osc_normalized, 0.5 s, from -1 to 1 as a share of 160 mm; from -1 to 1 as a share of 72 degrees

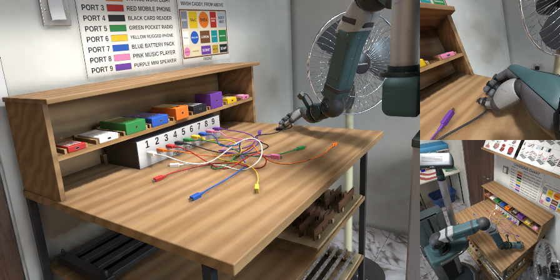R 323 649 799, -22 81 -54, 95 31 7, 15, tips 17 32 124, 23 62 126, 6 62 126. Base. Camera -909 8 1117, 75 61 -25, 61 -79 -8

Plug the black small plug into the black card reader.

[-0.058, -0.019, -0.009, 0.024, -0.067, 0.026, 0.67, -0.007, -0.006, -0.001, -0.002, -0.022, 0.000, 0.002, -0.017, 0.000, 0.000, 0.000, 0.000]
